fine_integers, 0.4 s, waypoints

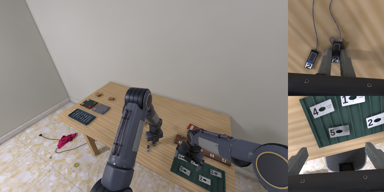R 441 68 921, 0 0 -100, 0 -100 0, 110. L 480 311 816, 0 0 -100, 83 -56 0, 14. Camera 43 56 1604, 63 50 -59, 62 -79 0
44101,6843,92071,31396,-10,-36,11000,47995,31051,81554,27755,14667,-6,1442

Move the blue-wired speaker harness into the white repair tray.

44082,6840,92089,31410,-5,-19,11000,45688,30549,89369,28005,14337,-24,1049
